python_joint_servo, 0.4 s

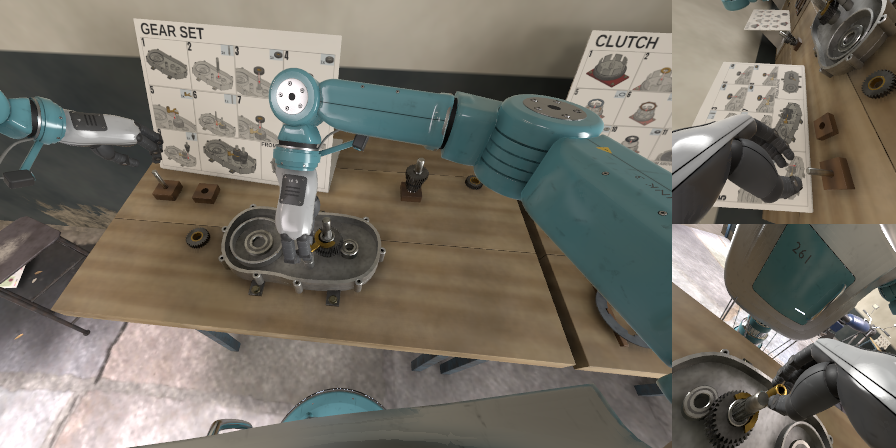R joints 89 7 -86 76 117 -93 -92, 396 16 82, -3 -1 -100, -95 31 3, 10, tips 15 35 124, 24 59 125, 6 59 125. L joints 72 56 -57 80 98 -56 -65, 620 325 105, 37 6 -93, -33 94 -7, 23, tips 15 -28 125, 23 -65 125, 6 -66 125. Torso joints 256. Base. Head -6 55. Camera 160 -8 479, 57 -6 -82, -11 -99 0
right.servo_j([1.547, 0.124, -1.493, 1.331, 2.043, -1.623, -1.599])
right.gripper.move(0.010)
right.move_thumb(0.015, 0.035, 0.124)
right.move_index(0.024, 0.059, 0.125)
right.move_middle(0.006, 0.059, 0.125)
left.servo_j([1.261, 0.984, -0.998, 1.394, 1.707, -0.985, -1.141])
left.gripper.move(0.023)
left.move_thumb(0.015, -0.028, 0.125)
left.move_index(0.023, -0.065, 0.125)
left.move_middle(0.006, -0.066, 0.125)
torso.move(0.256)
base.move(0.000, 0.000, 0.000)
head.move(-0.112, 0.963)

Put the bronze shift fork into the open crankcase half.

right.servo_j([1.543, 0.125, -1.494, 1.325, 2.039, -1.625, -1.607])
right.gripper.move(0.014)
right.move_thumb(0.015, 0.032, 0.124)
right.move_index(0.023, 0.062, 0.125)
right.move_middle(0.006, 0.061, 0.125)
left.move_middle(0.006, -0.065, 0.125)
head.move(-0.110, 0.962)
